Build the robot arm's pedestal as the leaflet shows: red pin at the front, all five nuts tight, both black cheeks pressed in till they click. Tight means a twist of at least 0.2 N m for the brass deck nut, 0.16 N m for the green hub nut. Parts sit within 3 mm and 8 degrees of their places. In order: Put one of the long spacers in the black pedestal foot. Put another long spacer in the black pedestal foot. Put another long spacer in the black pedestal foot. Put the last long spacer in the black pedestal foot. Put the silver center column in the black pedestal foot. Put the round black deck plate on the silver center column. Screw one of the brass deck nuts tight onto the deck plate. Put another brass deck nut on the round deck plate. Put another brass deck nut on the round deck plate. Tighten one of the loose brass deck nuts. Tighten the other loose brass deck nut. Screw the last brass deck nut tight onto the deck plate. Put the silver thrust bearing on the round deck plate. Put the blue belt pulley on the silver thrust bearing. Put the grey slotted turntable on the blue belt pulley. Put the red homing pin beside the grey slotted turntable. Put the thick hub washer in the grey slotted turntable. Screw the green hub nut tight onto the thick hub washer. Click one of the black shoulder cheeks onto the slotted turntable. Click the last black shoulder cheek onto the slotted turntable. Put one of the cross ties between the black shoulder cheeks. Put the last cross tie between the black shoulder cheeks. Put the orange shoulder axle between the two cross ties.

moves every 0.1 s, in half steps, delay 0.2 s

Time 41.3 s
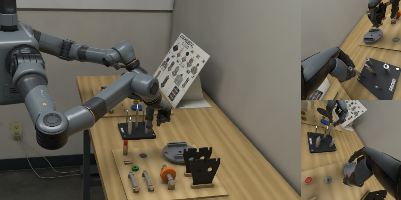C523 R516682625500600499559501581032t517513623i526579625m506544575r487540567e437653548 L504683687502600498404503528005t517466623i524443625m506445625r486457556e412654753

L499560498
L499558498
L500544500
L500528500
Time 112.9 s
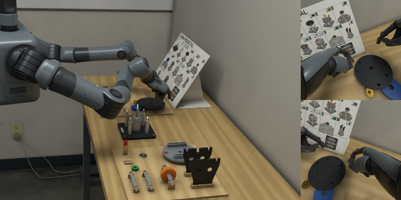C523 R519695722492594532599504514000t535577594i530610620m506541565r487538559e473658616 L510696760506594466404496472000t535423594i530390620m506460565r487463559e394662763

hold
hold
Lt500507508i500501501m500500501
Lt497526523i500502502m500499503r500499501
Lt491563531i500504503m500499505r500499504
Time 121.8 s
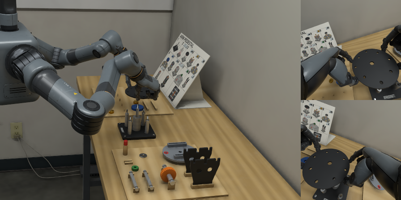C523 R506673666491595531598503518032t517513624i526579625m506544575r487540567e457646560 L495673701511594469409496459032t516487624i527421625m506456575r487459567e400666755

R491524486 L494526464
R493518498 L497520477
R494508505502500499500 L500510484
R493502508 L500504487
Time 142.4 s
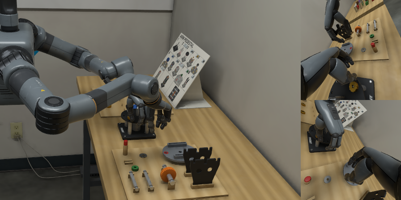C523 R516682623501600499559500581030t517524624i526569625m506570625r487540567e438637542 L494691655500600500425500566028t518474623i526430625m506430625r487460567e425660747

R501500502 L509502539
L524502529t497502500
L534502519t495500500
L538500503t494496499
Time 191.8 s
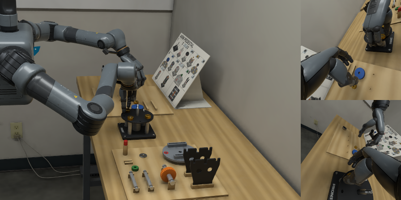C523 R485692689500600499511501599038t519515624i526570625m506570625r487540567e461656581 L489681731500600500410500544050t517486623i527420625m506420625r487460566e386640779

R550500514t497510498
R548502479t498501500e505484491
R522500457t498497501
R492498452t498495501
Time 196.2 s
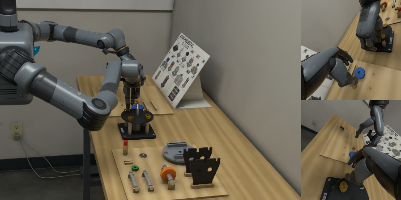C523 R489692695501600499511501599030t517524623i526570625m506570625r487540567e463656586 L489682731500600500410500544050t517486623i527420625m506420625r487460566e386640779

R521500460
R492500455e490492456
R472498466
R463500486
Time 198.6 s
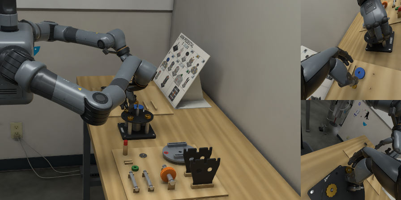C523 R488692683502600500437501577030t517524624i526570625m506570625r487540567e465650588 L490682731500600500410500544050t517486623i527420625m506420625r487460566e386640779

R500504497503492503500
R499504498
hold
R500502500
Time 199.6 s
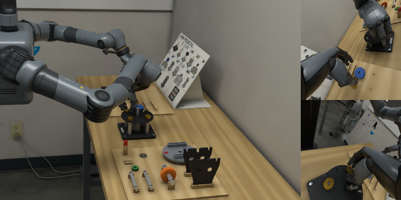C523 R488692682500600501428500570024t517526624i525566625m506567625r487540567e466650591 L489681731500600500410500544050t517486623i527420625m506420625r487460566e386640779

Rt500505500m500495500
Rt500500499m500495500
Rt501507498i499494498m500497498
R500502500t502518494i499488496m500492496r500500498
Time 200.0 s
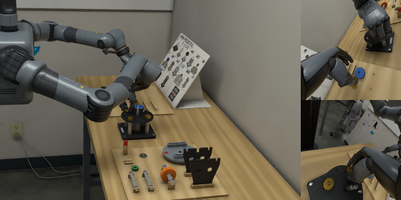C523 R488692682500600500428500570019t517528624i525564625m506561625r487540567e466649591 L489681731500600500410500544050t517486623i527420625m506420625r487460566e386640779

Rt503529489i499483494m500488493r500500497
R500500500500504500500t504532488i499482494m500487494
R500500500500510500500r500500497
R500500500500516500500t504530488r500500497
R501500502501522502500
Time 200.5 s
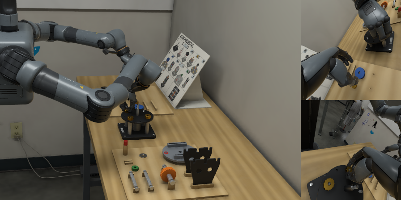C523 R488692682500600500431500572015t516530623i525562625m506560624r487540564e466650590 L489681731500600500410500544050t517486623i527420625m506420625r487460566e386640779

R501500502501528502500r500500497
R501500502500532500500
R500500503500534500500
R500500503500536500500r500501497
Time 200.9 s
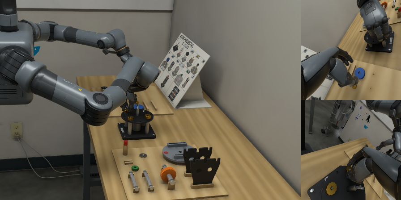C523 R488692682499600500444499583014t515531623i525562625m506561624r487540561e465651587 L489681731500600500410500544050t517486623i527420625m506420625r487460566e386640779

R500500503500534500500
R501500502500532500500
R501500502500530500500
R501500502500528500500t506530488r500501499
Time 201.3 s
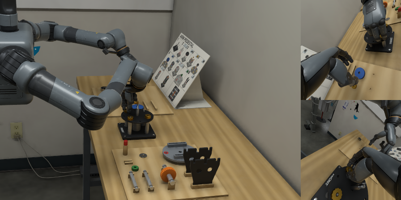C523 R488693682499600500470499595014t515531623i525562625m506561624r487541557e462652580 L489681731500600500410500544050t517486623i527420625m506420625r487460566e386640779

R501500502500526500500e496498485
R501500502500526500500
R503500503500526500500
R503500503500524500500
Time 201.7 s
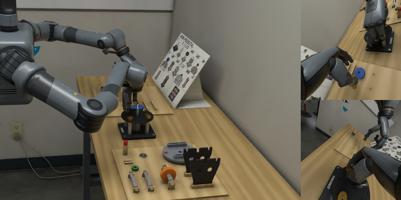C523 R488693682499600501489499599014t515530623i525562625m506560624r487542556e461652576 L489681731500600500410500544050t517486623i527420625m506420625r487460566e386640779

R503500503500524500500
R503500503500524500500
R503500503500524500500
R503500503499526498500t508530488r500501500
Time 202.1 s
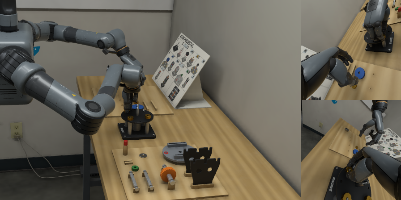C523 R488693682499600501507499600014t515530623i525562625m506560624r487542556e459654574 L489681731500600500410500544050t517486623i527420625m506420625r487460566e386640779

R503500503499526498500
R503500503500524500500
R501500502500524500500
R501500502500524500500
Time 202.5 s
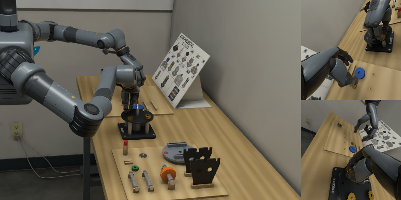C523 R488693682500600501525499597014t516530623i525561625m506560624r486543556e458655573 L489681731500600500410500544050t517486623i527420625m506420625r487460566e386640779

R503500503498524501500
R503500503498526501500
R501500502500526500500
R501500502500524500500
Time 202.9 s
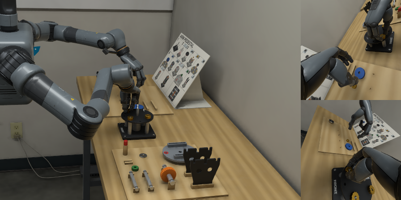C523 R488693682500600501542500591014t516530623i525561625m506560624r486543556e457658574 L489681731500600500410500544050t517486623i527420625m506420625r487460566e386640779

R503500503499524498500
R503500503499524498500
R501500502500520500500
R503500503498512501500
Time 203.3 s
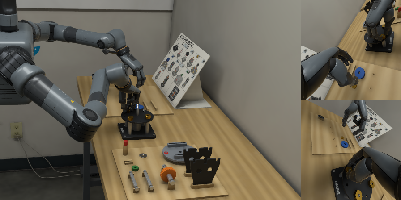C523 R488692683500600501558499582014t515530623i525561625m506560624r486543556e456661575 L489681731500600500410500544050t517486623i527420625m506420625r487460566e386640779

R503500503498510501500
R503500500500510500500t510531488
R503500500500508500500
R503500500499508498500
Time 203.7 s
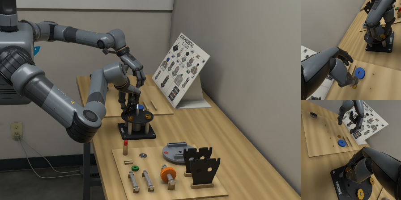C523 R488692683500600501564499577014t514530623i525561625m506560624r486543556e456662576 L489681731500600500410500544050t517486623i527420625m506420625r487460566e386640779

R503500500499510498500
R501500502498510501500
R501500502498510501500
R501500502500510500500t511531487
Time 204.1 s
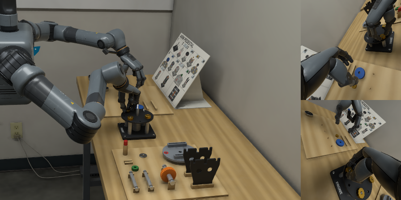C523 R488692683500600501568499573015t514530623i525561625m506560624r486543556e456663577 L489681731500600500410500544050t517486623i527420625m506420625r487460566e386640779

R501500502500510500500
R501500502500508500500
R501500502499508498500
R500500503497508500500
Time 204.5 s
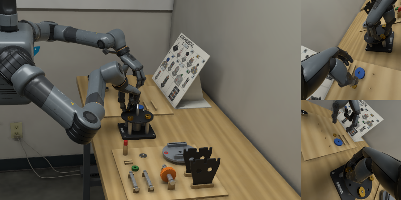C523 R488692683500600501573499569014t515529623i525561625m506559624r486543556e455663577 L489681731500600500410500544050t517486623i527420625m506420625r487460566e386640779

R500500503498510501500
R500500503500510500500e504498505
R500500503500508500500
R500500503500508500500t512532487m500490495
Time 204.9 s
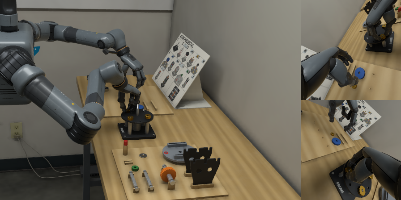C523 R488692682500600501577499564014t515529623i525561625m506559624r486543556e456664578 L489681731500600500410500544050t517486623i527420625m506420625r487460566e386640779

hold
hold
Rt509524491i499487495m500492496
Rt503509498i500496499m500497499
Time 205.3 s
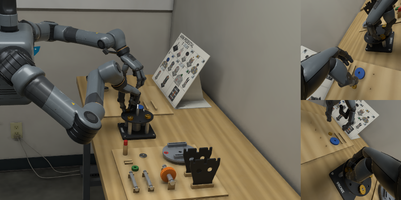C523 R488692682500600501579499562015t515529623i525561625m506559623r486543556e456664579 L490681731500600500410500544050t517486623i527420625m506420625r487460566e386640779

R498498504t500499500i500501500m500501500
R498498504497502500500t500499500m500502500
R497498503t501499500i500502500m500502500
R496498501496498501500t501499500i500503500m500502500
R497498500497482500500t502496500i501506500m500506500r500499502
R500498500499466498500t502494500i501507500m500510501r500499505
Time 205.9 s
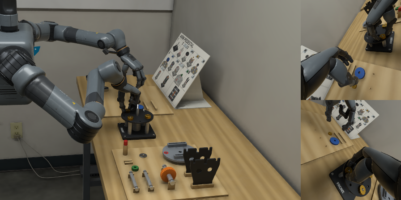C523 R488692683500600499579500562020t514526624i525564625m506562624r486543556e456663579 L489682731500600500410500544050t517486623i527420625m506420625r487460566e386640779

R500500500499446498500t502496500r500499505
R500500500500430500500t501500500m500504501r500499505
R502498499501422502500r500499505
R502498499503420500500r500499504
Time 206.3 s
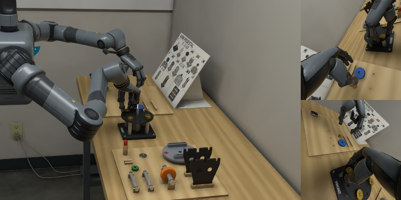C523 R487692683501600498550501586033t516522624i526570625m506571625r487542562e457659575 L489681731500600500410500544050t517486623i527420625m506420625r487460566e386640779

R502498499502422499500r500499503
R500500500500424500500
R500500500500436500500r500500501
R500500500501454502500r500500501
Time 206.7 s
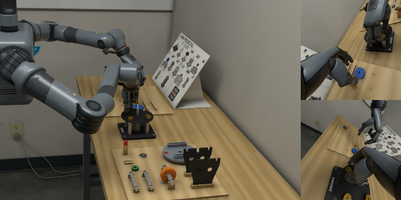C523 R488692683502600499494501600031t517523624i526571625m506570625r487540566e461651576 L489681731500600500410500544050t517486623i527420625m506420625r487460566e386640779

R500502497504476502500
R499504498
hold
hold
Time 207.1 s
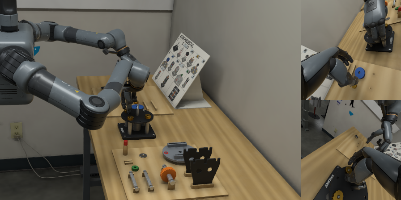C523 R488692683501600501473499596031t517523624i526571625m506570625r487540567e462651578 L489682731500600500410500544050t517486623i527420625m506420625r487460566e386640779

R500502500
Rt501500500
Rt501503500i500495500m500497500
Rt500505500i499493500m500494500
R500502500498500501500t500505500
Rt500505500i499493500m500494500
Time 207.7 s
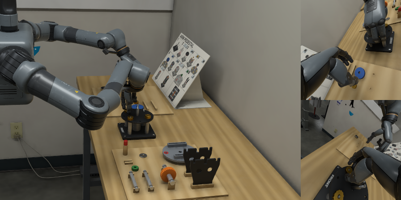C523 R488692682501600501473499596028t517524624i525568625m506569625r487540567e462651578 L489681731500600500410500544050t517486623i527420625m506420625r487460566e386640779

Rt500505500i500497500m500494500
Rt500505500i500498499m500494500
Rt500501500m500494500
Rt501508498i499493498m500497498
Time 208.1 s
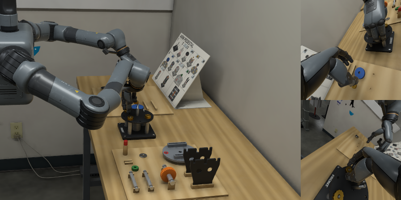C523 R488692683501600500473500596019t516527624i525563626m506561625r487540567e463650578 L489681731500600500410500544050t517486623i527420625m506420625r487460566e386640779

Rt502519494i499487496m500492495r500500497
Rt503530489i499482495m500488493
R500502500500504500500t504532487i498482494m500486493r500500497
R500502500501510502500r500500497
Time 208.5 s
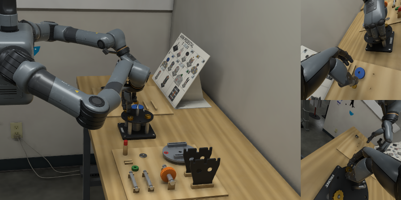C523 R488693682501600500473500596015t516529624i525562625m506559624r487540565e463650578 L489681731500600500410500544050t517486623i527420625m506420625r487460566e386640779

R500502500501516502500r500500497
R501502502500522500500r500500497
R501500502500528500500r500500497
R501500502500534500500
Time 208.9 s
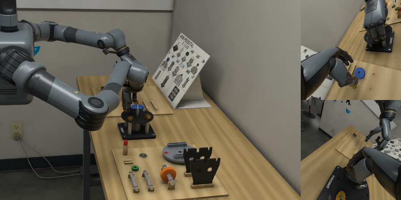C523 R488693682500600501484499599014t514530623i525561625m506559624r487540561e462651577 L489681731500600500410500544050t517486623i527420625m506420625r487460566e386640779

R501500502500536500500t508531487r500501497
R501500502500536500500
R501500502500534500500
R501500502500532500500t510531488r500501499
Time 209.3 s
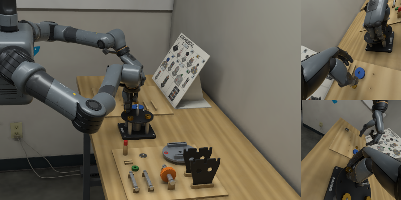C523 R488693683500600501506499600014t512530623i525561625m506559624r487541558e460652574 L489681731500600500410500544050t517486623i527420625m506420625r487460566e386640779

R498500501500532500500
R498500501500530500500
R497500503500526500500t512531488i499482493m500489494r500501499
R497500503498524501500
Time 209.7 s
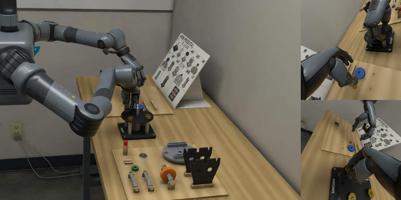C523 R488693683500600501532499595012t511530623i525561625m506557624r487542557e458655573 L490682731500600500410500544050t517486623i527420625m506420625r487460566e386640779

R497500503498524501500
R497500503500524500500t514531487m500490495
R496500501500518500500
R497500503498512501500
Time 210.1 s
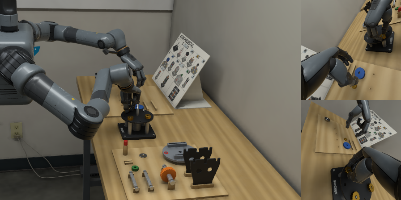C523 R488693683501600501548499588012t511530623i525561625m506556623r486543556e457658574 L490682731500600500410500544050t517486623i527420625m506420625r487460566e386640779

R497500503498510501500t515531487m500491495
R495500504500510500500
R495500504499510498500
R495500504500508500500t516531487m500491496
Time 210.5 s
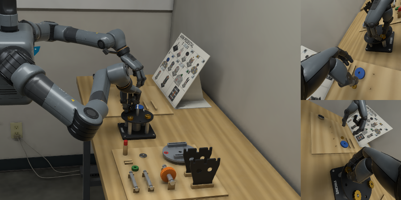C523 R488693682501600501555499584012t511531623i525561625m506556623r486543556e457659574 L490682731500600500410500544050t517486623i527420625m506420625r487460566e386640779

R498500501500500500500
hold
Rt517531487i498481492
hold
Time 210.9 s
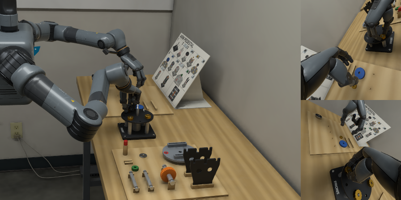C523 R488693682501600501556499583012t512531623i525562625m506556623r486543556e457659574 L490681731500600500410500544050t517486623i527420625m506420625r487460566e386640779

hold
Rt515531488m500494497
R497498503t508515496i499490497m500497499
Rt499500500i500499500m500502501
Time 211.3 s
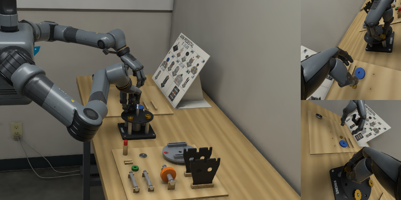C523 R489693682501600501556499583011t514530623i525562625m506554623r486543556e457659574 L490682731500600500410500544050t517486623i527420625m506420625r487460566e386640779

R492498506t497498500i500500499m500505502
R492494506t498498499i500501499m500505501
R495480504t500498499i500501499m500504500
R500462500t501498499i500503500m500504500
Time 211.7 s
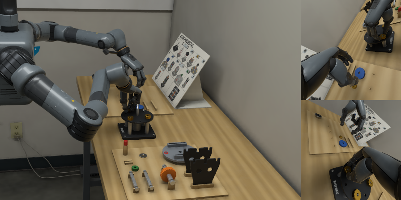C523 R489692682501600501556499583016t512528623i525564625m506556623r486543556e457659574 L490682731500600500410500544050t517486623i527420625m506420625r487460566e386640779

R512436493t502493500i501507500m500512501r500498504
R526416484498502501500t503496501r500499505
R545426473498506501500i500504500m500509501r500500506
R559454465497508500500t502500501i500501500r500499506
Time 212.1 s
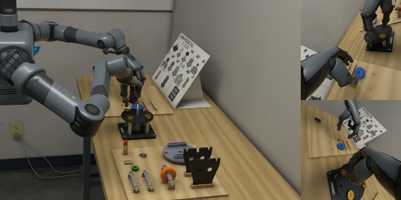C523 R491679681501600500557499582028t514523623i526570625m506566624r487541559e460653574 L489681731500600500410500544050t517486623i527420625m506420625r487460566e386640779

R565486460497508500500r500499505
R564516461498506501500 L502500499
R551548471500506500500r500499502 L500500500
R536566481
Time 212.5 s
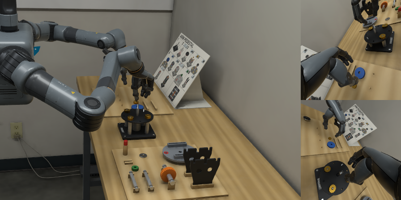C523 R504675673500600499561501579031t516523624i526571625m506569624r487541565e460649571 L489682731500600500410500544050t517486623i527420625m506420625r487460566e386640779

R518560490
R505540496
R499520498
hold
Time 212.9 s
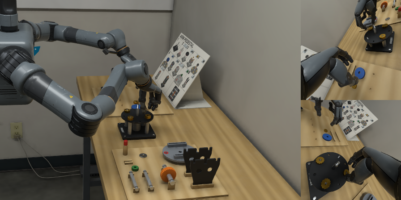C523 R509687670500600499562501578031t516523624i526571625m506569624r487540567e457654570 L490682731500600500410500544050t517486623i527420625m506420625r487460566e386640779

hold
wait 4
R499498498
hold
hold
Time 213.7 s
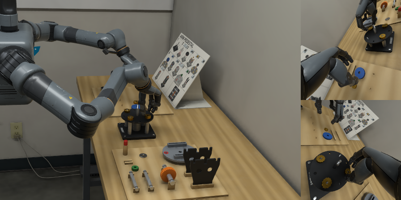C523 R509687670501600499562500578031t516523624i526571625m506569624r487540567e457654570 L489682731500600500410500544050t517486623i527420625m506420625r487460566e386640779

hold
R502508499498500501500
R502518499
R502522499
R503520500
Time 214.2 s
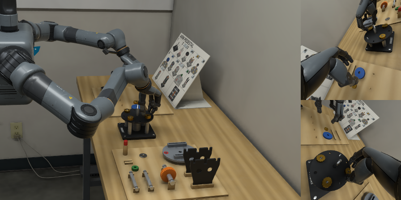C523 R509689670500600498562501578031t516523624i526571625m506569624r487540567e457654570 L489682731500600500410500544050t517486623i527420625m506420625r487460566e386640779

R505512503
R506504508
R502500522
R498500532
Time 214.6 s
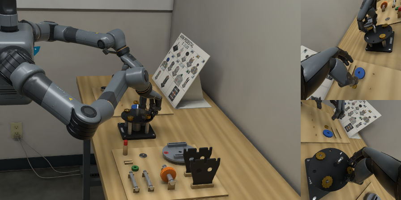C523 R510692670500600498562501578031t516523624i526571625m506569624r487540567e457656571 L489681731500600500410500544050t517486623i527420625m506420625r487460566e386640779

R503498536t502504499
R515500534t502508499
R534500529t501511499
R550500514t499512499
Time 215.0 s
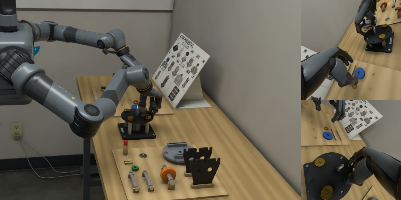C523 R510692677500600498562502578038t519516624i526571625m506569624r487540567e459656577 L489681731500600500410500544050t517486623i527420625m506420625r487460566e386640779

R547500482t497509499e507484499
R528500459t498501500
R497496451t499497500
R467498462 L497498497
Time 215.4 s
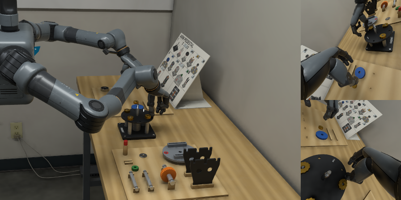C523 R519692675500600498562502578026t517528623i526571625m506569624r487540567e461654578 L490682732500600500410500544050t517486623i527420625m506420625r487460566e386640779

R459498487t500497500
R462500510t501498500
R472500526t502499500
R481500534t504501500
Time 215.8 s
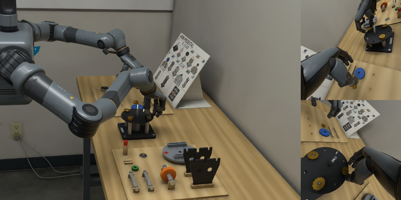C523 R512692670500600498562501578032t514522623i526571625m506569624r487540567e458655572 L490681731500600500410500544050t517486623i527420625m506420625r487460566e386640779

R496500537t505505500
R513498536t504509500
R534498529t502511499
R548500515t499512499
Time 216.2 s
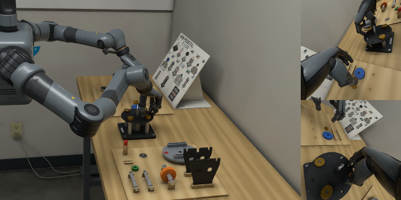C523 R510692676500600498562502578038t519516624i526571625m506569624r487540567e459656577 L489681731500600500410500544050t517486623i527420625m506420625r487460566e386640779

R547502485t497509499
R530500460t498501500
R497498451t498497500
R468496461
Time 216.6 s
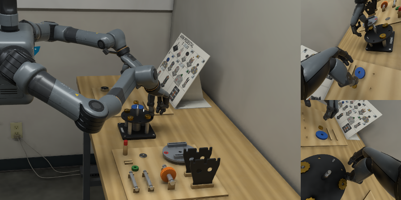C523 R519692675500600498562502578026t518528623i526571625m506569624r487540567e461654578 L490682732500600500410500544050t517486623i527420625m506420625r487460566e386640779

R460498486t499497500
R462500510t500498500 L500500503
R472502526t502499500
R481500534
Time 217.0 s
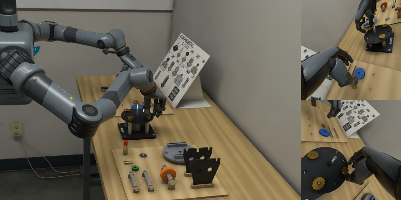C523 R512692670500600498562501578032t514522623i526571625m506569624r487540567e457655572 L490681731500600500410500544050t517486623i527420625m506420625r487460566e386640779

R496498537t504504500
R513498536t504508500
R535500531t502511499
R549500517t500513499
